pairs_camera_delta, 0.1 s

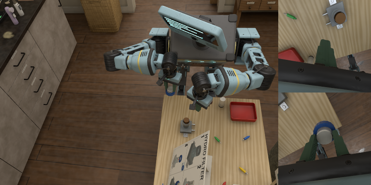R 169 -23 1354, 12 59 80, -88 -30 35, 35. L 290 79 1226, 13 58 80, -72 -50 48, 0. Base. Camera 1235, -12 -58 -80

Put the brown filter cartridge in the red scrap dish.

R: position x=+0 y=+0 z=+0 grip=-34 | L: position x=-17 y=+15 z=+13 rotation rx=+0.0 ry=+0.1 rz=+0.0 grip=+40 | base forward=+0 left=+0 turn_left=+0.0
